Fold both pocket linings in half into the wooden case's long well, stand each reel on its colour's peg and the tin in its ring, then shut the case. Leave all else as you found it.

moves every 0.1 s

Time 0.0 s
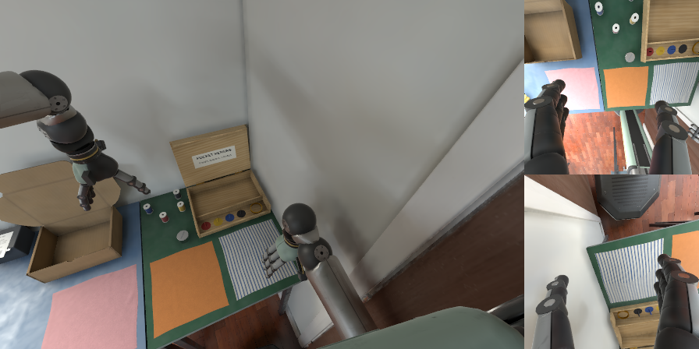C545 R524666319500600501403500478126t500425645i523574647m500574647r477574647e563639242 L401622350500600500598500522126t500576645i523426647m500426647r477426647e384530280 E486546

R501499499 L501499499
E509502
E529506
E549510
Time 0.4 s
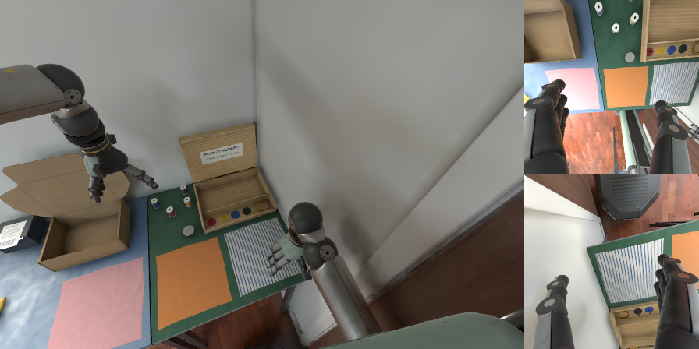C546 R530665318500600501401500484126t500425645i523574647m500574647r477574647e564639239 L409621356500600500599500515126t500576645i523426647m500426647r477426647e387529288 E490547

E555511
E541508
hold
hold
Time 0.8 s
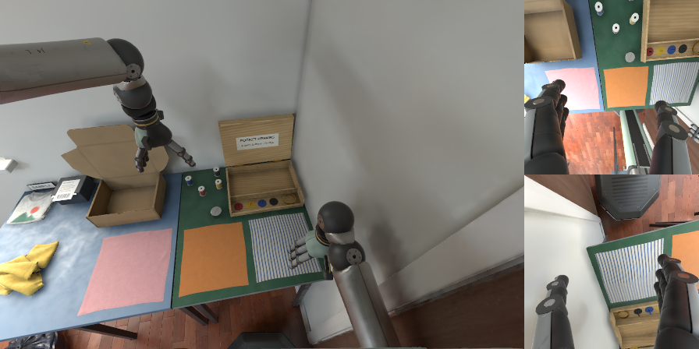C548 R544665312500600501400500501126t500425645i523574647m500574647r477574647e564638229 L431621371500600500600500499126t500576645i523426647m500426647r477426647e398529307 E500549

hold
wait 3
R501500499
R501504499e499505502 L501503498e502505501
R500512499e499512502 L501511498e502513501
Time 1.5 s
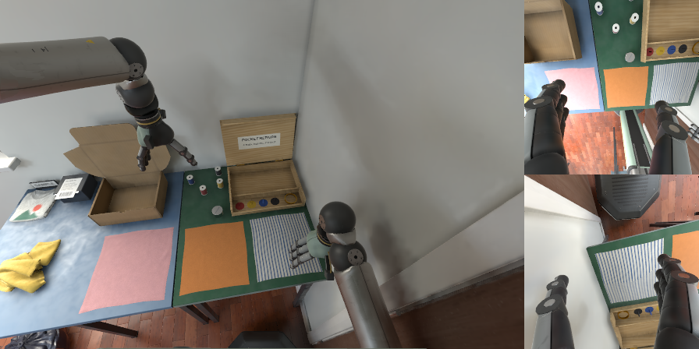C548 R545665312500600501400500501126t500425645i523574647m500574647r477574647e564638228 L432621371500600500600500498126t500576645i523426647m500426647r477426647e399529308 E500549

R500519499e500518501 L501519499e502520502
R501525499e500520500 L500524499e502524502
R501524499e499521500 L501524499e502523502
R501521499e499521501 L501521499e502522501
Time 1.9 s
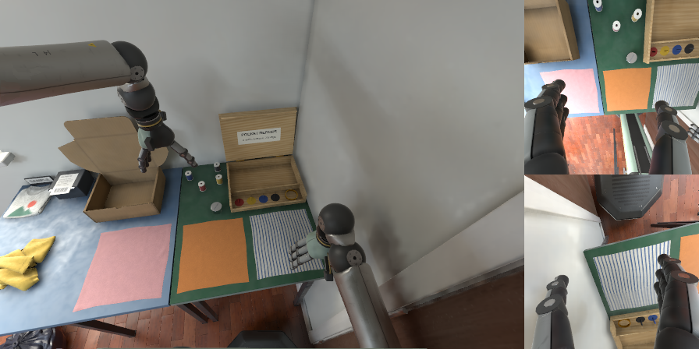C548 R545666312500600500400500501126t500425645i523574647m500574647r477574647e564638228 L432623371500600500600500498126t500576645i523426647m500426647r477426647e399530308 E500549

R501519499e500521502 L501519499e502521501
R501520499e500521502 L501519498e502522501
R500519499e499521503 L501518498e502521501
R500512499e499520504 L501512499e502517500
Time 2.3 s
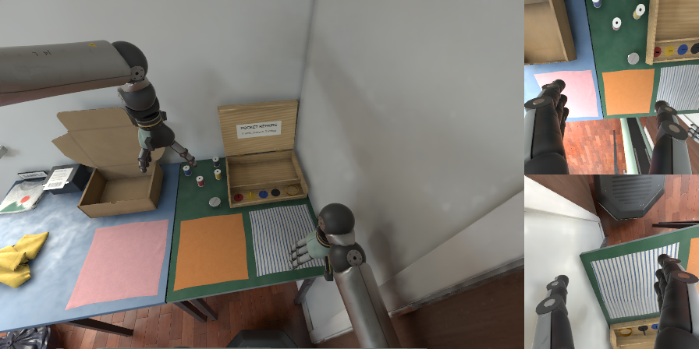C548 R545666312500600501400500501126t500425645i523574647m500574647r477574647e564638228 L432622371500600500600500498126t500576645i523426647m500426647r477426647e399530308 E500549

R500504499e499512504
R501500499
R501500499
hold
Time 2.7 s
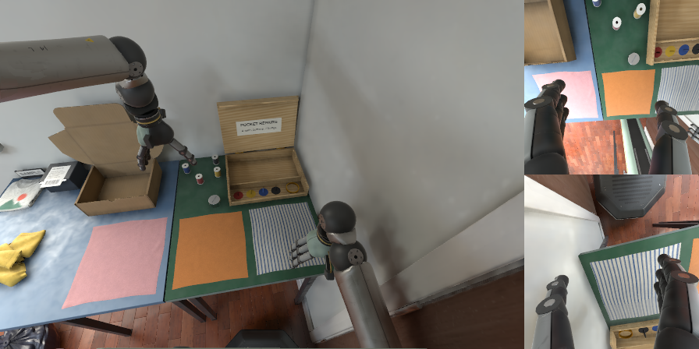C548 R545664312500600501400500501126t500425645i523574647m500574647r477574647e564638228 L432620371500600500600500498126t500576645i523426647m500426647r477426647e399529308 E500549

hold
L500500499
Li500495498r500495498
Li500485492r500485492
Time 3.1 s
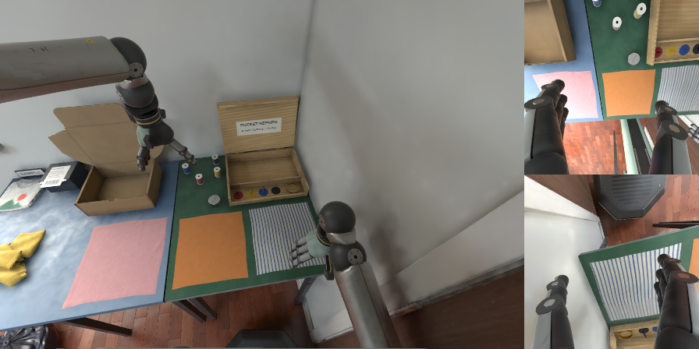C548 R545665312500600501400500501126t500425645i523574647m500574647r477574647e564638228 L432621371500600500600500498126t500576645i523424646m500426647r477424646e399529308 E500549

Li500481490r500481490
Li500478486r500478486
hold
Li500490492r500490492
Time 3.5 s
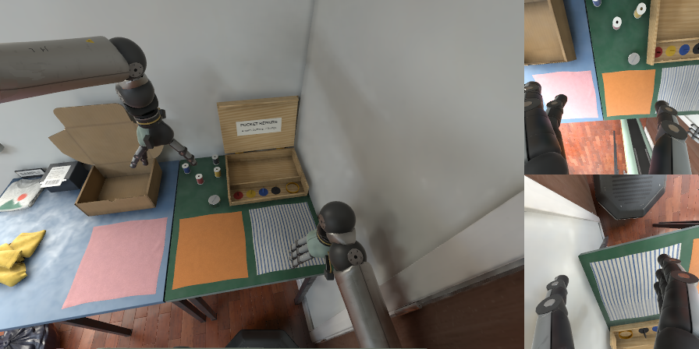C548 R545665312500600501400500501126t500425645i523574647m500574647r477574647e564638228 L432621371500600500600500498126t500576645i523401632m500426647r477401632e399529308 E500549

hold
hold
hold
Ri500506498r500506498
Ri500516492r500516492
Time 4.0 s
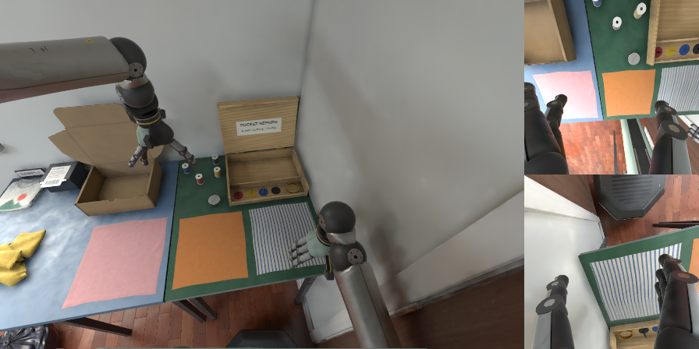C548 R545665312500600501400500501126t500425645i523577646m500574647r477577646e564638228 L432621371500600500600500498126t500576645i523398629m500426647r477398629e399529308 E500549

Ri500516491r500516491
Ri500522485r500522485
Ri500516489r500516489
Ri500512491r500512491
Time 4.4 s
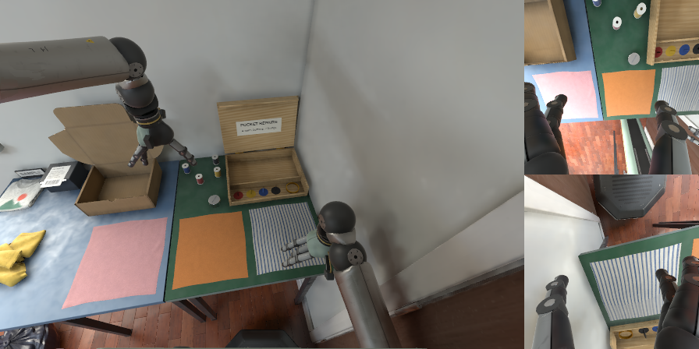C548 R545665312500600501400500501126t500424645i523600631m500574647r477600631e564638228 L432621371500600500600500498126t500576645i523397629m500426647r477397629e399529308 E500549

hold
Ri500501499r500501499
Ri500502498r500502498
L502500499
L504503500501499500500
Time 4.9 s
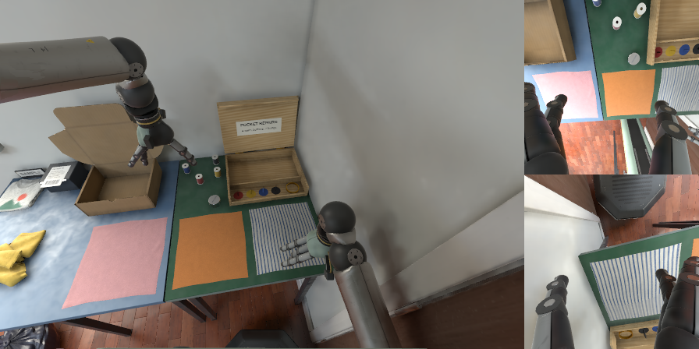C548 R545665312500600501400500501126t500424645i523601631m500574647r477601631e564638228 L432621371500600500600500498126t500576645i523397629m500426647r477397629e399529308 E500549

L507506501502498499500
L510509501503498498500
L513511502504497498500e497514502
L515514504505495497500e498516503
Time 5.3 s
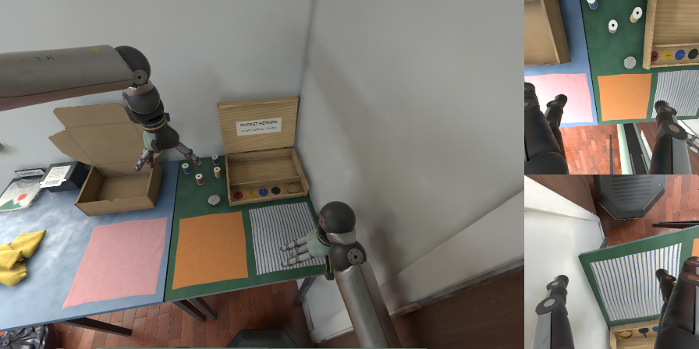C548 R545665312500600501400500501126t500424645i523601631m500574647r477601631e564638228 L436625372502600504600498502126t500576645i523397629m500426647r477397629e398532308 E500549

L518517505506494496500e496520502
L521517505507493495500e495521501
L524517506507491493500e494524500
L526517506508489492500e494524499
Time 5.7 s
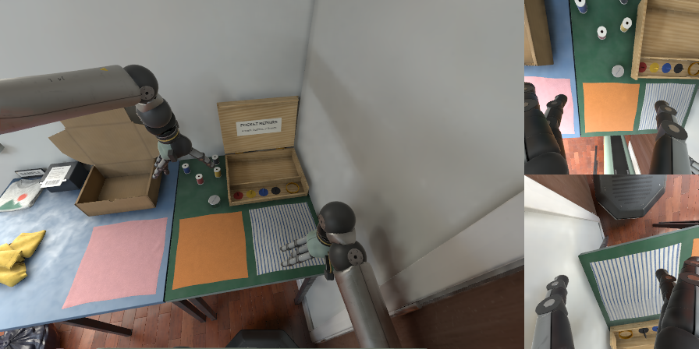C548 R545665312500600501400500501126t500424645i523601631m500574647r477601631e564638228 L445633375509599514599489512126t500576645i523397629m500426647r477397629e396541308 E500549

L527516507509487491500e492527497
L527513508510485490500e492529497
Re500498500 L527511508510482488500e492531494
L524507509510479486500e491531492
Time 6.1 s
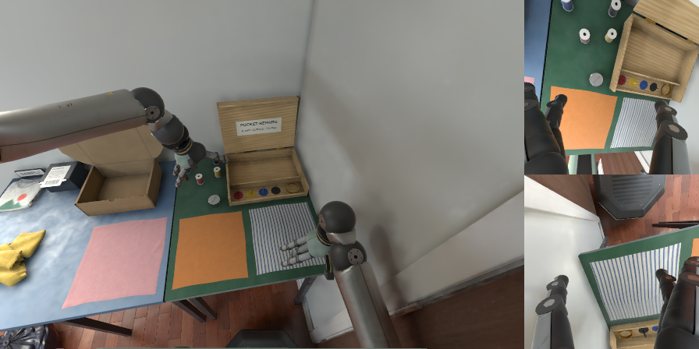C548 R545665312500600501400500501126t500424645i523601631m500574647r477601631e564638228 L457639379518593530591472532126t500576645i523397629m500426647r477397629e392553307 E500549

L522504510510477484500e491533490
L519499511510476483500e491533488
L517494511511475483500e494533488
L515490511511473483500e496534488
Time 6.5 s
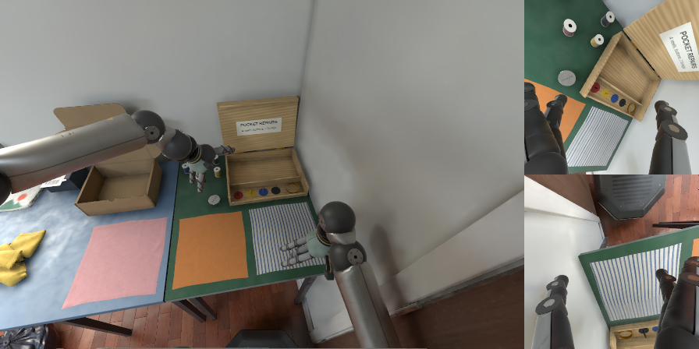C548 R545665312500600501400500501126t500424645i523601630m500574647r477601630e564638228 L465639385525582551564446554126t500576645i523397629m500426647r477397629e389567302 E500549

L516485512511473482500e500535489
L517482511511474482500e506537490
L518480509510475483500e512539492
L519479505509474482500e518543492
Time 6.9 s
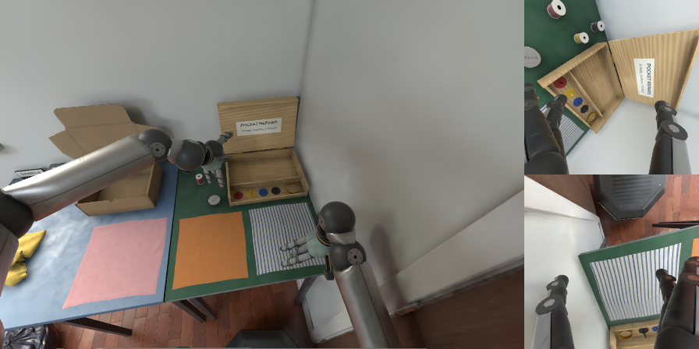C548 R545665312500600501400500501126t500424645i523601630m500574647r477601630e564638228 L472632391520567572522425563126t500576645i523397629m500426647r477397629e391583298 E500549

L518479501507473480500e523545491
L514481495504473479500e525545489
L510484488501470475500e528545485
L504488482499467469500e528544480
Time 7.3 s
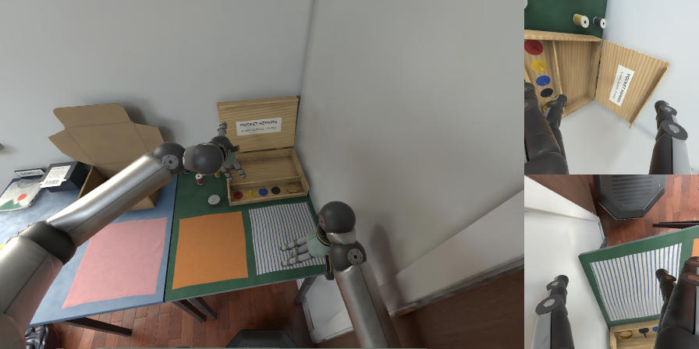C548 R545665312500600501400500501126t500424645i523601630m500574647r477601630e564638228 L477624389508558581470424557126t500576645i523397629m500426647r477397629e401603292 E500549

L498492477497465465500e525540476
L492495473496464462500e523535473
L487498470495462460500
L482502467494460460500
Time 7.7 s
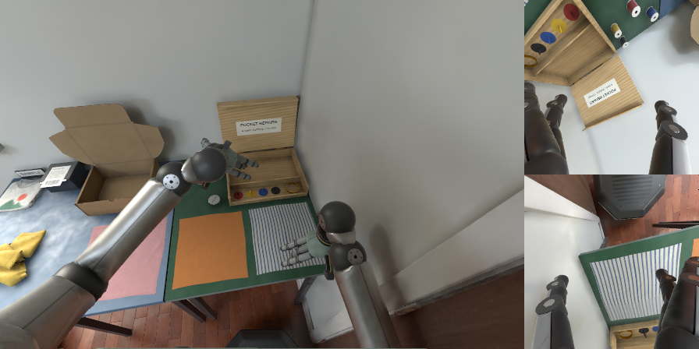C548 R544665312500600501400500501126t500424645i523601630m500574647r477601630e564638229 L473623378498563578411463527126t500576645i523397629m500426647r477397629e412621279 E500549

L477505464494459461500e518524467
L474508462493458463500
L473511462493459466500
L472514460492459468500e515516466
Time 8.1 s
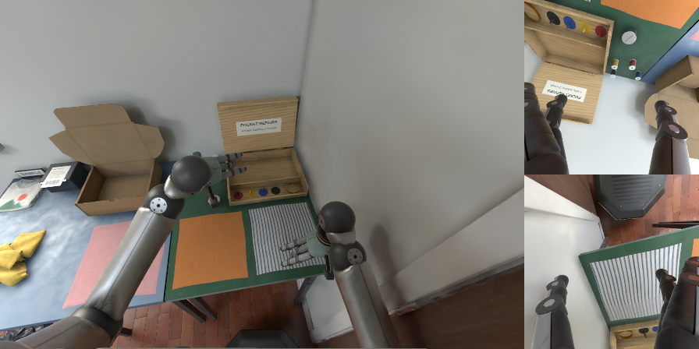C548 R544665312500600501400500501126t500424645i523602630m500574647r477602630e564638229 L461627362491575566407518468126t500576645i523397629m500426647r477397629e420631263 E500549

L472514458492460472500e517514466
L475514458492462475500e516511468
L477514459492464478500e513507470
L480513461492468482500e511505473
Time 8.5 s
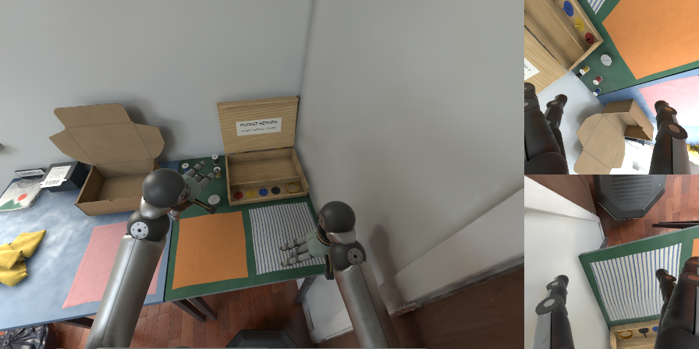C548 R544665312500600501400500501126t500424645i523602630m500574647r477602630e564638229 L449634344490586549453539421126t500576645i523397629m500426647r477397629e427636247 E500549

L482512462492469484500e510504475
L485510465493473487500e509503478
L487508469494477489500e508501481
L489507473494480491500e507500484
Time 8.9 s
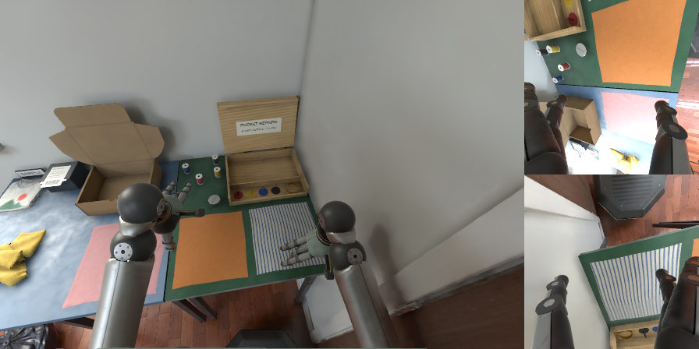C548 R545665313500600501400500501126t500424645i523602630m500574647r477602630e564638229 L442639328492593535499535406126t500576645i523397629m500426647r477397629e432638236 E500549

L492505477495483493500e505500488
L495504482496487495500e504500490
L496502488497492497500
L498501493498495499500
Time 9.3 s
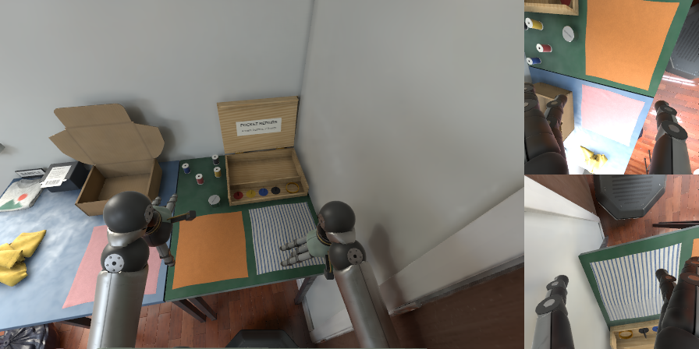C548 R544665313500600501400500501126t500424645i523602630m500574647r477602630e564638229 L439642320493596527520528406126t500576645i523397629m500426647r477397629e434638231 E500549

hold
L500499499500500500500
L500499499
hold
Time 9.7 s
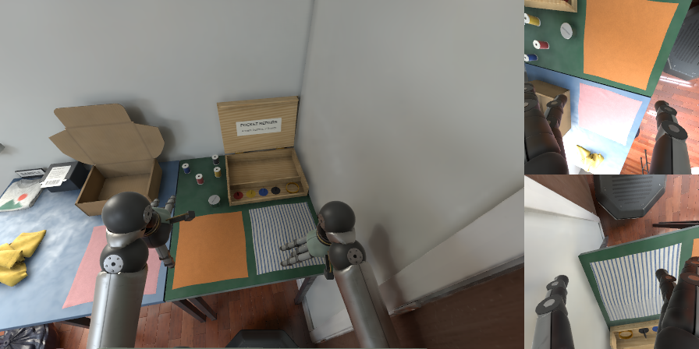C548 R544665313500600501400500501126t500424645i523602630m500574647r477602630e564638229 L439642319493596526522527406126t500576645i523397629m500426647r477397629e434638230 E500549

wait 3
L501499498
hold
L500499499
hold
hold
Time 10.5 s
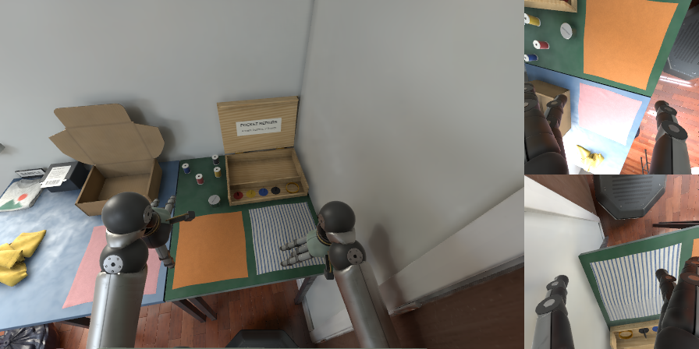C548 R545665313500600501400500501126t500424645i523602630m500574647r477602630e564638229 L439642319493596527522527406126t500576645i523397629m500426647r477397629e434638230 E500549

B502504497
B508515490
B515528481
B521539474
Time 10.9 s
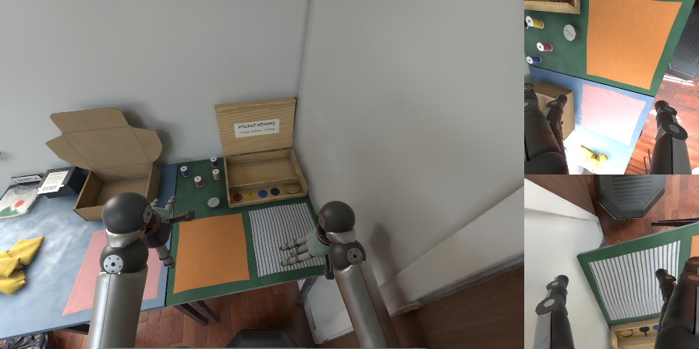C548 R543665313499600501400499501126t500424645i523602630m500574647r477602630e561638231 L438641320493596527522528406126t500576645i523397629m500426647r477397629e431638232 E500549

B522542472
B520538474
B514526482
B507512491
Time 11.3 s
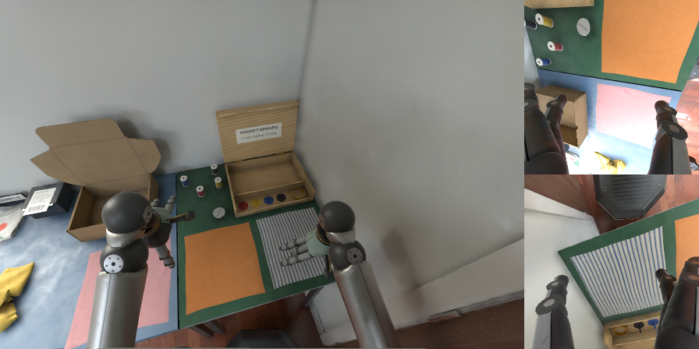C548 R546665312501600500400501501126t500424645i523602630m500574647r477602630e567638228 L440642319494596526522527406126t500576645i523397629m500426647r477397629e437637229 E500549

hold
hold
hold
hold
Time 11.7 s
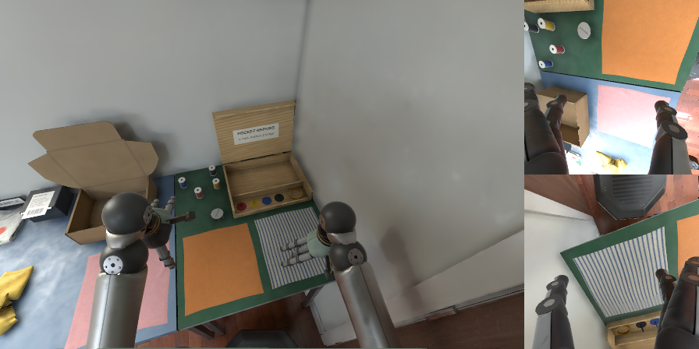C548 R544665313500600501400500501126t500424645i523602630m500574647r477602630e563638230 L438641319493596527522528406126t500576645i523397629m500426647r477397629e433638231 E500549

hold
hold
hold
hold
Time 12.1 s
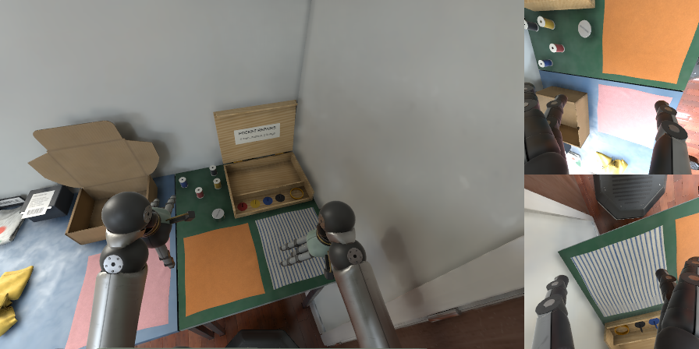C548 R545665313500600501400500501126t500424645i523602630m500574647r477602630e564638229 L439642319493596526522527406126t500576645i523397629m500426647r477397629e434638230 E500549

hold
R496499501500503501500t500501500i500501499m500499500r500501499 L500500499t500499500m500502500
R491497502501506501500t500505500m500495500 L500501500t500495500m500505500
R485495504502510502500t500508500m500492500 L500503499t500492500m500508500
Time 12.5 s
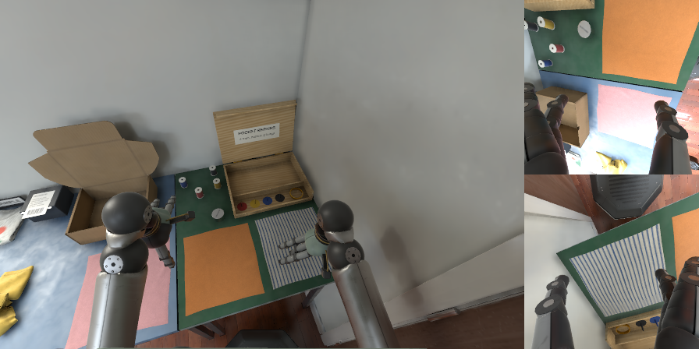C548 R543664313499600501400499506126t500426645i523601630m500572647r477601630e564638230 L439642319493596527522527406126t500574645i523397629m500428647r477397629e434638230 E500549

R481494506502514502500t500510500m500490500 L500503499t500490500m500509500
R477494507502517503500t500510500m500490500 L500504498t500490500m500510500
R475494507503518503500t500509500m500490500 L500504498t500491500m500511500
R475493508503518504500t500507499m500490499 L501504499t500493500m500511500
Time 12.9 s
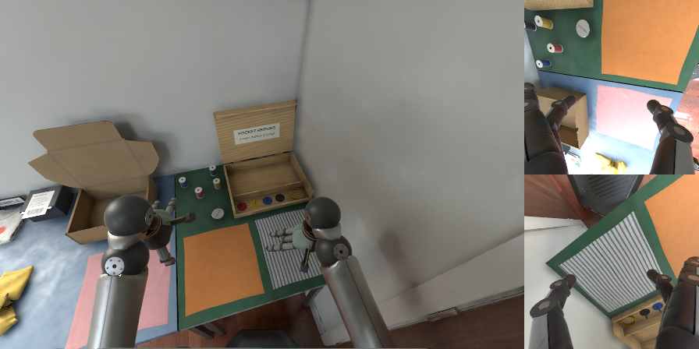C548 R533662317496600505405495530104t500438646i523601631m500559647r477601631e563638234 L439644319493596526522527406104t500562646i523397629m500441647r477397629e434637228 E500549

R476493508502518504500t500506499m500489499 L501504499t500494500m500511500
R475493507502517504500t500506500m500489500 L500504499t500494499m500511500
R474493507503518504500t500507500m500495500 L500504499t500493499m500509500
R475494507503518503500t500508500m500494500 L501504499t500492499m500504500
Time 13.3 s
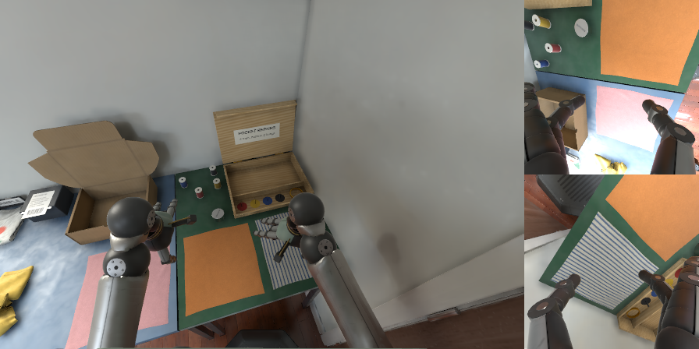C548 R522659321493599511417488554085t500444645i523601631m500547647r477601631e562638240 L439646319493596526522527406084t500555645i523397629m500454647r477397629e434637227 E500549

R475494508503518503500t500509500 L501504499t500492500m500503500
R475493508503518504500t500509500 L501504499t500492500
R476493507502518504500t500505500i500500499m500487499r500500499 L501504498t500496501i500502502m500513499r500502502
R475493507502518504500t500497499i500501498m500499500r500501499 L501504498t500502500i500499500m500501500r500499500
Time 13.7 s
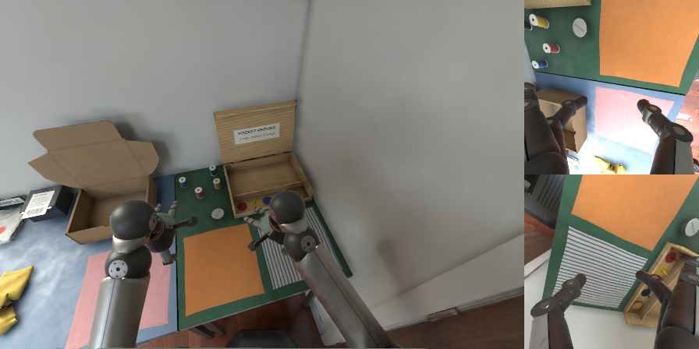C548 R511657325492598516435482574071t500453645i523601631m500542646r477601631e562637248 L439648319493596526522527406072t500548645i523397629m500458647r477397629e434637226 E500549

R475493507503517504500t500499500r500502498 L500504499t500500499
R474493507503518504500t500503500 L500504499t500500499m500497500
R475493508503518504500r500504496 L501504499t500496500m500498500
R476493508503518504500i500504496 L501504499
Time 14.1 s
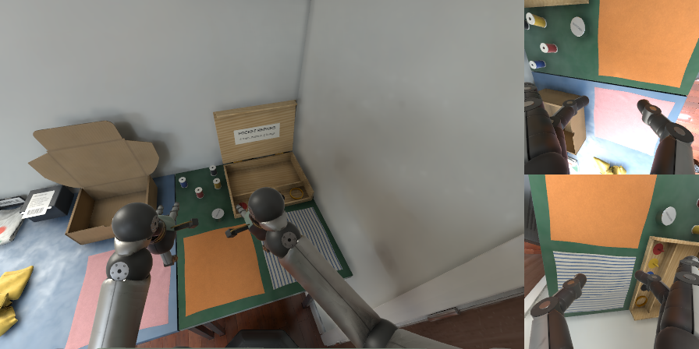C548 R500654329492597523459476588071t500454645i523598633m500542646r477600632e561635257 L439650319493596526522527406072t500548645i523398630m500458647r477398630e434637224 E500549

R478494506502516503500 L501503499
R483495504502511502500 L501502499m500499500
R489496503501507502500 Lt500499500
R496498501501504501500i500504496 L500500498
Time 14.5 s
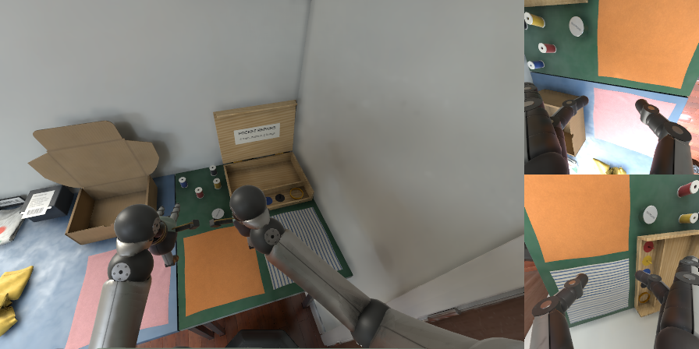C548 R492652331493596527476473593070t500455645i523598633m500543646r477600632e559633264 L439652319493596527522527406070t500545645i523398630m500458647r477398630e434637223 E500549

R500499499
R501499499500500501500 L501499499
R501499499
Ri500504496
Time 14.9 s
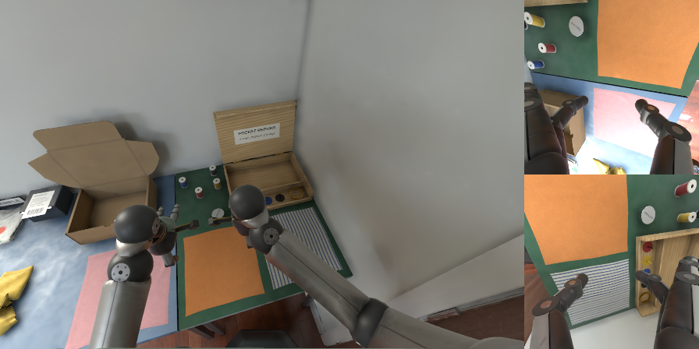C548 R491652331493596527478472593070t500455645i523598633m500543646r477600632e559633264 L439652319493596527522527406070t500545645i523398630m500457647r477398630e434637223 E500549

hold
hold
R501499498
Ri500504496
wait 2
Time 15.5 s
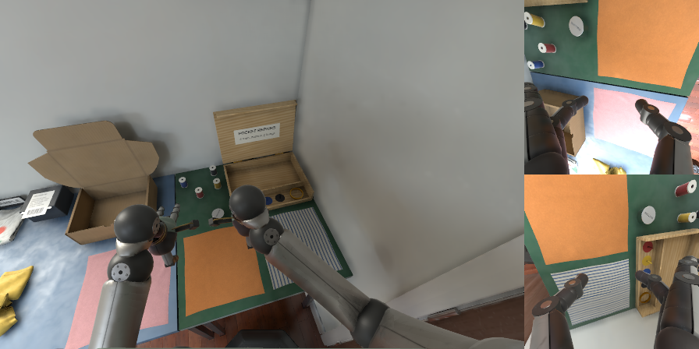C548 R492652331493596527478472593070t500455645i523597634m500543646r477600632e559633264 L439652319493596527522527406070t500545645i523398630m500457647r477398630e434637223 E500549

R501499499 Le491499501
Ri500504497 Le475497503
Le464494506
Le462493509
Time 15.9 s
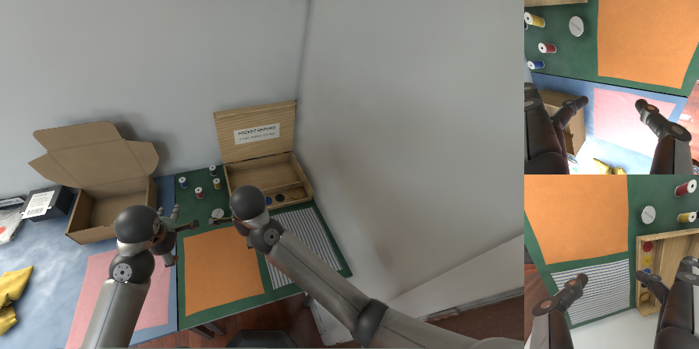C548 R492652331493596527478472593070t500455645i523598633m500543646r477600632e559633264 L439652319493596527522528406070t500545645i523398630m500457647r477398630e424635225 E500549

Ri500504496 L501500499e463491512
Le464490514
Ri500504497 Le467488516
Ri500502498 Le468487518
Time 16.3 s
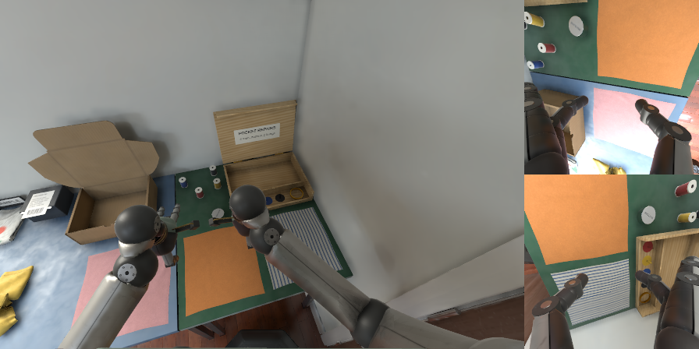C548 R492652331493596527478472593070t500455645i523599632m500543646r477600632e560633264 L439652319493596527522528406070t500545645i523398630m500457647r477398630e408631231 E500549

Ri500504497 Le470486520
L501499499e472485522
Ri500501499 Le474484523
Le482488518
